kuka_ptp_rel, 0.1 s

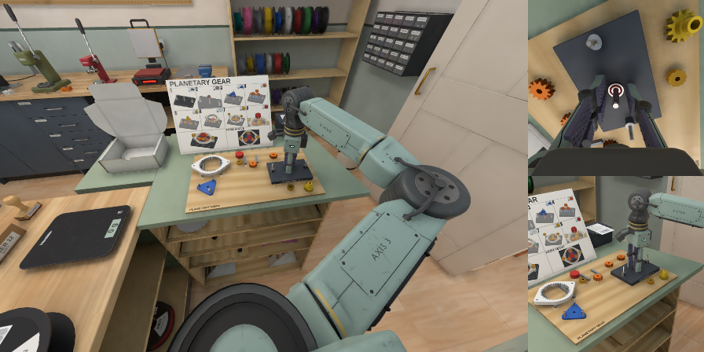R joints 75 100 -83 94 -80 96 -44, 700 -241 42, 0 0 -100, -90 43 -1, 28. Torso joints 617. Camera 235 -20 490, 69 -18 -70, -25 -97 0

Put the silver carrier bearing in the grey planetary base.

PTP_REL {A1 -0.23, A2 0.96, A3 0.95, A4 -0.47, A5 0.99, A6 0.95, A7 0.09}
GRIP(28.6)
